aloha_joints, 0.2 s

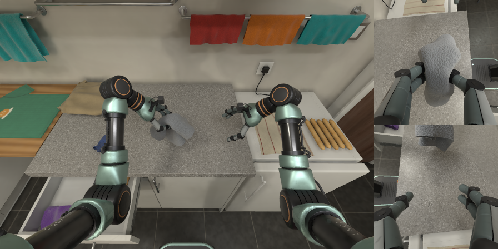R joints 26 12 94 49 -106 12, 560 -173 302, 14 58 -81, 99 0 17, 91, tips 0 -54 145, 12 53 147, -12 53 147. L joints 29 -5 97 33 -111 15, 560 73 333, 14 -58 -80, -98 0 -18, 16, tips 0 21 146, 12 -11 147, -12 -12 146. Torso joints 840. Base. Head 0 50. Camera 131 -1 837, 64 0 -77, 0 -100 0
[0.498, -0.091, 1.692, 0.571, -1.931, 0.256, 0.13, 0.000, 0.021, 0.146, 0.012, -0.011, 0.147, -0.012, -0.012, 0.146, 0.457, 0.210, 1.632, 0.854, -1.842, 0.209, 0.72, 0.000, -0.054, 0.145, 0.012, 0.053, 0.147, -0.012, 0.053, 0.147, 0.840, 0.000, 0.000, 0.000, 0.000, 0.879]

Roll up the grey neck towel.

[0.498, -0.091, 1.692, 0.571, -1.931, 0.256, 0.11, 0.000, 0.020, 0.145, 0.012, -0.010, 0.146, -0.012, -0.012, 0.147, 0.457, 0.210, 1.632, 0.854, -1.842, 0.209, 0.72, 0.000, -0.055, 0.145, 0.012, 0.053, 0.147, -0.012, 0.053, 0.147, 0.840, 0.000, 0.000, 0.000, 0.000, 0.879]
